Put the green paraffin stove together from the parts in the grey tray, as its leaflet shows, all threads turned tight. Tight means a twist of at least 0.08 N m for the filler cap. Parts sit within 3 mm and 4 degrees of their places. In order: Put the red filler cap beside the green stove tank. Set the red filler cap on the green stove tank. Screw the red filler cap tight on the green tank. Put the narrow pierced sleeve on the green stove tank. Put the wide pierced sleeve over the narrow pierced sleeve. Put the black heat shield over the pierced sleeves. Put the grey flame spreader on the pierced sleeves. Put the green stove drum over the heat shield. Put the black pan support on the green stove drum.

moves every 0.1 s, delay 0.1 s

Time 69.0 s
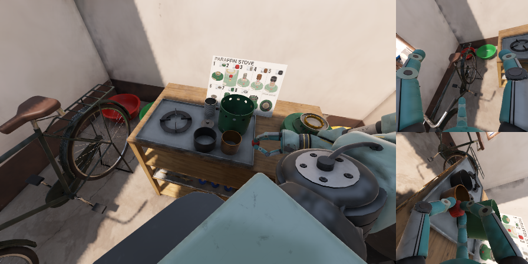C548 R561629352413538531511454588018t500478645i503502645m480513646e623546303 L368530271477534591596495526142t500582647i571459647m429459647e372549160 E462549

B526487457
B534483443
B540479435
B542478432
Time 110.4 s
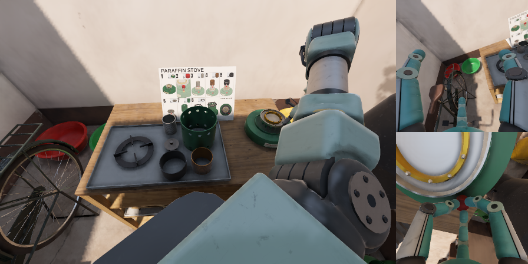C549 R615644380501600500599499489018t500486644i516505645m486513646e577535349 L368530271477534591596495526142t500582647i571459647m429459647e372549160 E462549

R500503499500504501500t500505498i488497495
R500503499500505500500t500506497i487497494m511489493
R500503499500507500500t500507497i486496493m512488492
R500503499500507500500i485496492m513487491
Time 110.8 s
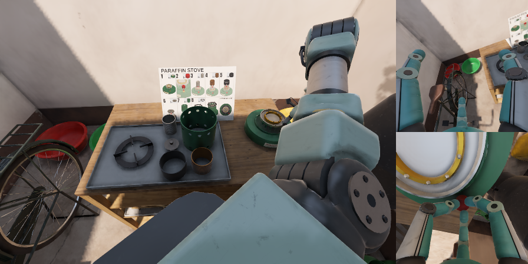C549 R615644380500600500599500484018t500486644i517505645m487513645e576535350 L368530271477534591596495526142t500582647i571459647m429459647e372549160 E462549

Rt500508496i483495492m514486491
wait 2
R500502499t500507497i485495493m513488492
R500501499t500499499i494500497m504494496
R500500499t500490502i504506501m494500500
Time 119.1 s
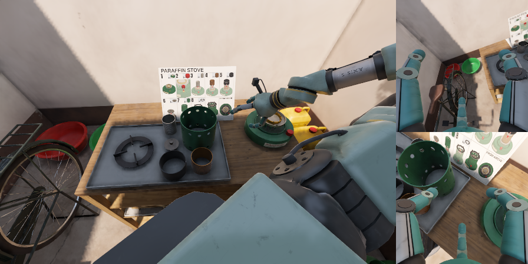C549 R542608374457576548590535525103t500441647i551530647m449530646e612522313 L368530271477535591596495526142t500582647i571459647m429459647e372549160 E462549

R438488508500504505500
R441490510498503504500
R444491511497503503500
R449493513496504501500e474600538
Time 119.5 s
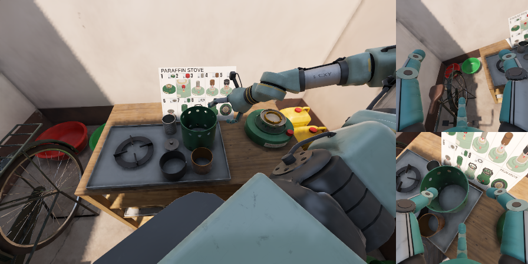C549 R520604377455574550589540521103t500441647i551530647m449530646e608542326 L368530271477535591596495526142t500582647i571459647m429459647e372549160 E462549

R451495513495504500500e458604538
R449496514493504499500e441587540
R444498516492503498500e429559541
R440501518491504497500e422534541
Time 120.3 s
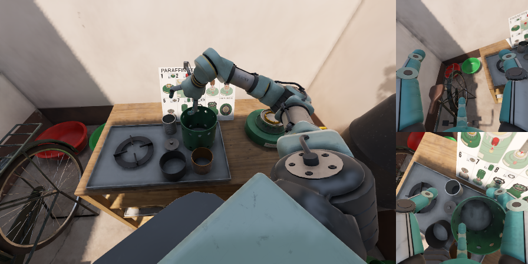C549 R479605390463586536592538504103t500441647i551530647m449530646e562577352 L368530270477535591596495527142t500582647i571459647m429459647e372549159 E462549

R454530521487504492500e434489514
R463538517487504493500e440495508
R476543512488504493500
R488542507491504494500
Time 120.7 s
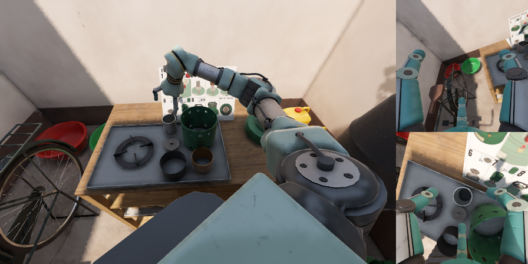C549 R463617396474594522596528494103t500441647i551530647m449530646e541574356 L369530270477535591596495527142t500582647i571459647m429459647e373549159 E462549

R497538503
R501528500498501499500
R502515500
hold
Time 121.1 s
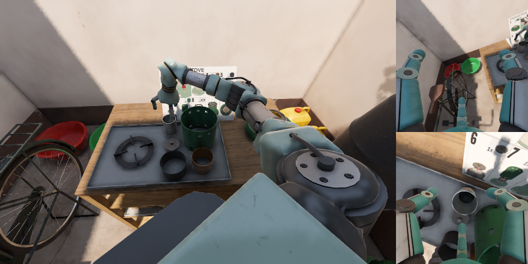C549 R461630398479596517597523490103t500441647i551530647m449530646e536578355 L369530270477535591596495526142t500582647i571459647m429459647e373549159 E462549

R501500499
hold
hold
hold
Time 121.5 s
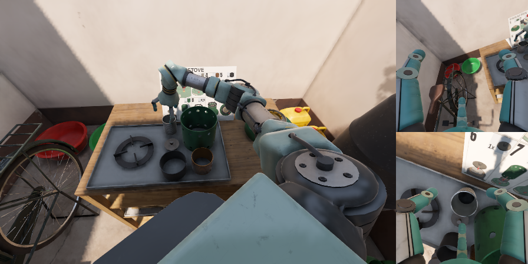C549 R460631398478596517597524490103t500441647i551530647m449530646e536579355 L369530270477534591596495526142t500582647i571459647m429459647e373549159 E462549

hold
hold
R502499500
R503499500
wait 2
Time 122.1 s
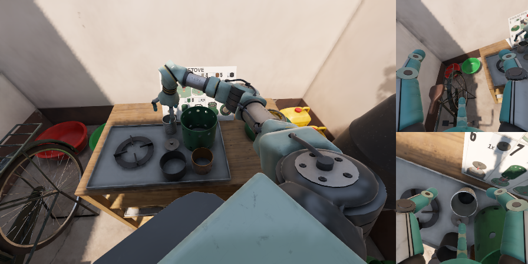C549 R461631398478596517597524490103t500441647i551530647m449530646e536579355 L369530270477535591596495526142t500582647i571459647m429459647e373549159 E462549

hold
R502506496t500506500i496498500m504497500
R503513494
R503521493i496498500m504497500
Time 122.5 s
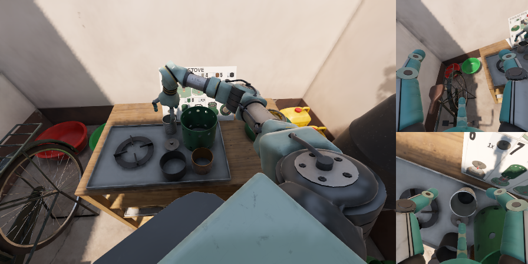C549 R461633397478596517597523490096t500445647i549528647m452528646e537580354 L369530270477535591596495526142t500582647i571459647m429459647e373549159 E462549

R503523496i496498500m505497500
R502522497i496498500
R501518499t500501500i496498500m505498500
R501514499500499501500t500502500i496497500m505498500
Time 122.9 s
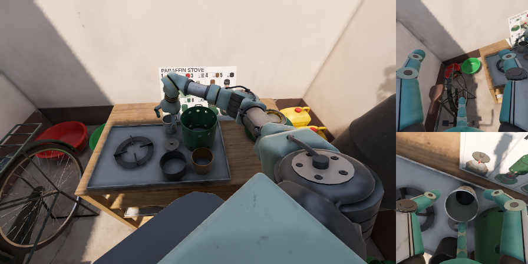C549 R462641396478596517597523490088t500447647i545526647m456525646e537584353 L369530270477535591596495526142t500582647i571459647m429459647e373549159 E462549

R501510499t500504500i496497500m504497500
Rt500505500i496497500m504497500
R501501499500500500500t500505500i496498500m504497500
Rt500505500i496498500m504498500
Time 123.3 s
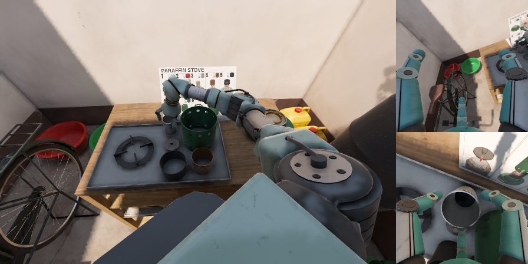C549 R462644396478596516597524490077t500452647i540523647m461522646e537586352 L369530270477535591596495526142t500582647i571459647m429459647e373549159 E462549

Rt500505500i496498500m504498500
Rt500505500i495498500m504498500
Rt500505500i495497500m504498500
Rt500500499i495497500m499500500
Rt500506499i493495498m508495498
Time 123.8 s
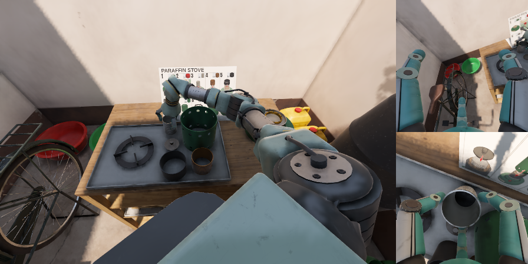C549 R462645396478596516597524490069t500457647i536521647m464521647e537586352 L369530270477535591596495526142t500582647i571459647m429459647e373549159 E462549

Rt500513497i485491495m516490495
Rt500519496i479488493m523487493
hold
R501496500
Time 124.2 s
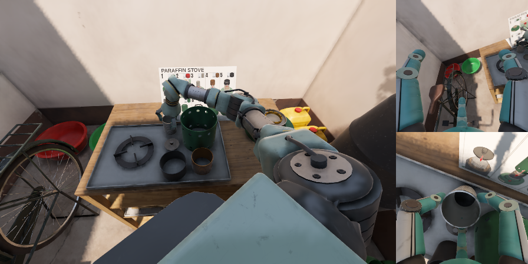C549 R462645396478596516597524490065t500458646i534520646m465520646e537586352 L369530270477535591596495526142t500582647i571459647m429459647e373549159 E462549

R501485500
R501470500i480488493
R501455499500501500500
R503446499
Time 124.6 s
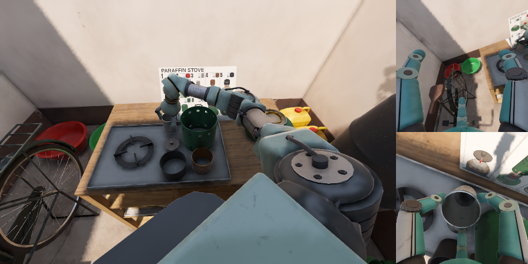C549 R461638396478596516597524490065t500458646i534520646m465520646e538581354 L369530270477535591596495526142t500582647i571459647m429459647e373549159 E462549

R507440499500504500500e503471509
R512437499500506500500e507469508
R522438499500507500500e514469507
R531440499500507500500
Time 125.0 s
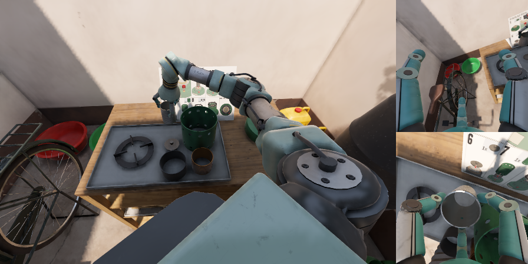C549 R464617396479596518596524485065t500458646i534520646m465520646e542570357 L369530270477535591596495526142t500582647i571459647m429459647e373549159 E462549

R542448499499507500500
R550454500499507500500
R557463500499507500500
R560469500500507500500
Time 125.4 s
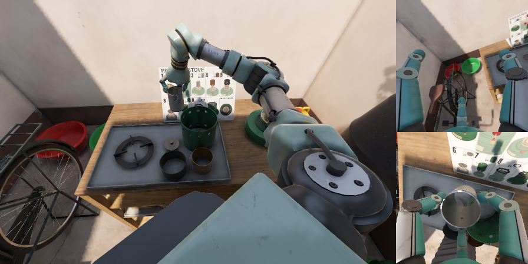C549 R482597396480596520594524476065t500458646i534520646m465520646e556560357 L369530270477534591596495526142t500582647i571459647m429459647e373549159 E462549

R563476499500507500500
R564481499500508500500
R566486499500508500500
R566490499499507499500
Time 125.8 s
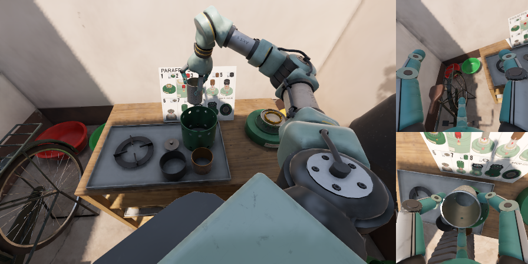C549 R505590396482596522591525467065t500458646i534520646m465520646e574556352 L369530270477535591596495526142t500582647i571459647m429459647e372549159 E462549

R567494500499507499500
R567497499499507500500
R567500499500507500500
R567502499500507500500
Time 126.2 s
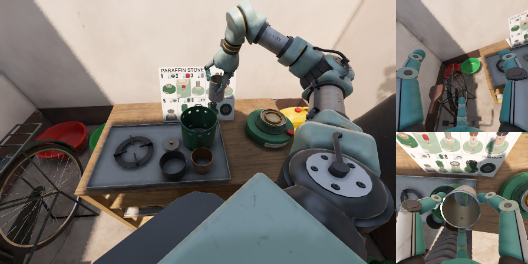C549 R526589396484596522588524460065t500458646i534520646m465520646e592553342 L369530270477535591596495526142t500582647i571459647m429459647e372549159 E462549

R566504499500508499500
R566506499500508500500
R566509499500507500500
R566511499500507500500
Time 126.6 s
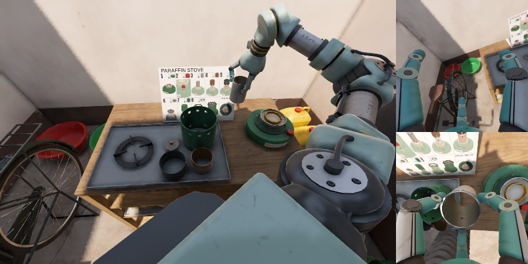C549 R553591397487596524584524451065t500458646i534520646m465520646e606550330 L368530270477535591596495526142t500582647i571459647m429459647e372549159 E462549

R565514499500507499500
R564516499500508499500
R562519499500508500500
R560522499501507500500
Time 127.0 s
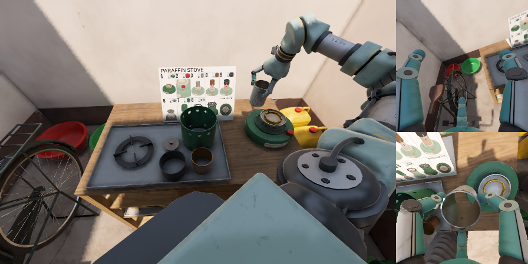C549 R574597397489596525579523444065t500458646i534520646m465520646e614546319 L368530271477535591596495526142t500582647i571459647m429459647e372549160 E462549

R554525498501506500500
R546526498500506500500
R533526498500505500500
R521524499500504500500
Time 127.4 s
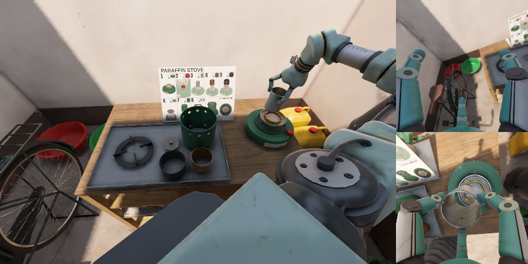C549 R593606397491596525575524438065t500458646i534520646m465520646e617544314 L368530271477535591596495526142t500582647i571459647m429459647e371549160 E462549

R510515499
hold
Rm522489493
hold
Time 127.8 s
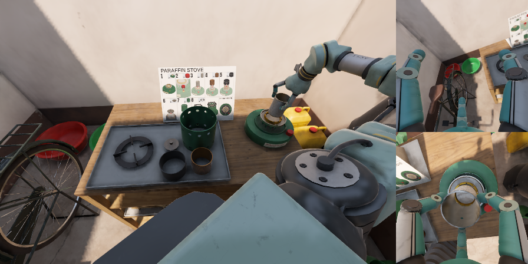C549 R597612397491596526573524436065t500458646i534520646m465520646e617545314 L368530271477535591596495526142t500582647i571459647m429459647e371549160 E462549

hold
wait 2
R499498498
R498498498
hold
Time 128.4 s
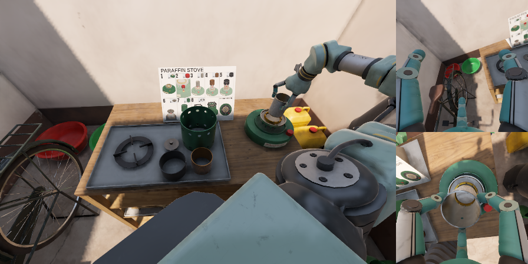C549 R596612397491596526573524436065t500458646i534520646m466520646e617544314 L368530271477535591596495526142t500582647i571459647m429459647e371549160 E462549

hold
hold
R499508500499500500500
R499517501498500499500
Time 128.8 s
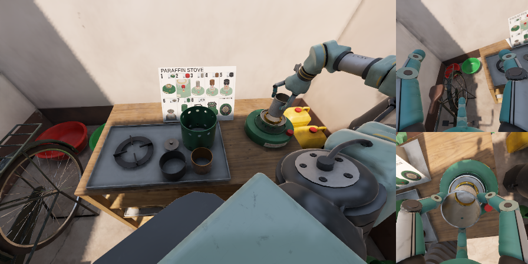C549 R596612397491596526573524436065t500458646i534520646m466520646e617545314 L368530271477535591596495526142t500582647i571459647m429459647e372549160 E462549

R499520501
R500515500
R500509499
R500506498
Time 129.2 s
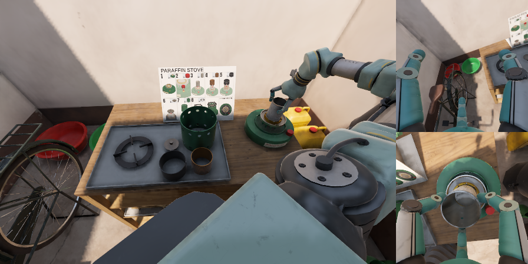C549 R596620397492597524573522435065t500458646i535520646m466520646e616546316 L368530271477535591596495526142t500582647i571459647m429459647e372549160 E462549

R500504498500500500500
R500503498
R500502498
hold
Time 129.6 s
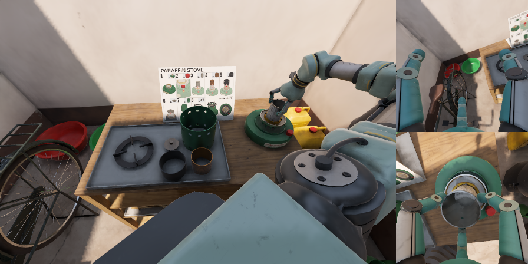C549 R596621398492597524573522435065t500459646i535520646m466520646e616546317 L368530271477535591596495526142t500582647i571459647m429459647e371549160 E462549

hold
R500498499t500512497i484491496m516490495
R500497499t500504499i494497499m506497499
Rt500499500i501500500m499500500
Rt500498500i502501500m498501500
Rt500497500i502501500m498502500
Rt500496500i503502500m497502500
R500498498t500490500i509505500m491505500
